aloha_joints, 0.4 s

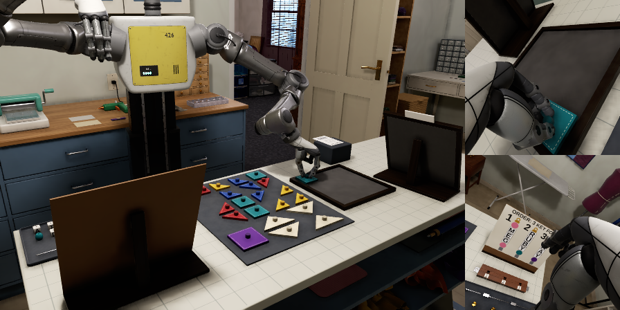R joints 73 71 -29 115 -102 102 -127, 531 -239 1318, 0 0 -100, 100 0 0, 104, tips 9 -10 133, 25 112 135, 7 113 135, -11 113 131. L joints 21 60 -53 114 21 -98 125, 515 437 858, 0 0 -100, -33 -94 0, 6, tips 17 -38 134, 26 -62 136, 7 -59 135, -11 -47 60. Torso joints 824. Base. Camera 1603 -327 1423, -86 37 -35, 39 92 0
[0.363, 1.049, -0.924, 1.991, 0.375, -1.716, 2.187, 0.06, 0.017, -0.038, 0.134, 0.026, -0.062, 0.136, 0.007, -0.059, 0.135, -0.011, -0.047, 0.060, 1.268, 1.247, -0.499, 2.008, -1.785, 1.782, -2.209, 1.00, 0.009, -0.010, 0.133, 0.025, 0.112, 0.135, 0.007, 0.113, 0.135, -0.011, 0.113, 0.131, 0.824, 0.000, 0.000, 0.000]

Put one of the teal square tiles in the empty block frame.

[0.357, 1.038, -0.932, 1.981, 0.361, -1.709, 2.191, 0.00, 0.017, -0.047, 0.131, 0.025, -0.057, 0.134, 0.007, -0.056, 0.134, -0.011, -0.046, 0.060, 1.268, 1.247, -0.500, 2.008, -1.785, 1.782, -2.209, 1.00, 0.009, -0.010, 0.133, 0.025, 0.112, 0.135, 0.007, 0.113, 0.135, -0.011, 0.113, 0.131, 0.824, 0.000, 0.000, 0.000]
